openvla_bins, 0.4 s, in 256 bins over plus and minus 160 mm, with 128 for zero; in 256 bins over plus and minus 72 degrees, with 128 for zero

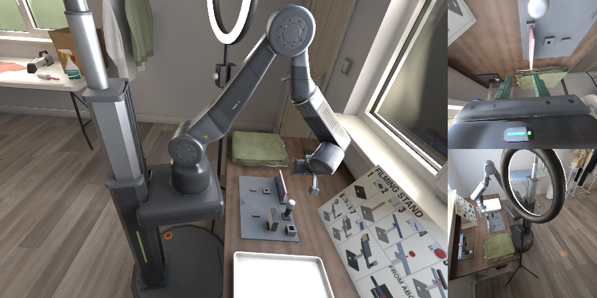R 302 96 864, -2 29 96, -100 -6 0, 44. Base. Camera 743, 6 -81 -59

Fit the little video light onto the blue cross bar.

88 175 89 131 129 128 102 128 128 128
